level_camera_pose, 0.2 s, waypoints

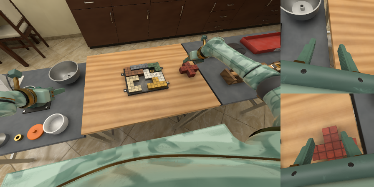R 338 497 556, -10 86 50, 98 0 19, 59. L -405 418 267, 3 72 70, 100 1 -5, 50. Base. Camera 574, 0 86 51, 100 0 0
R584624389490586550598500519059 L399605317503572570600501495050 B500500500

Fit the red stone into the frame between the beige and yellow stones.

L399605317503571570600501495050 B506492500
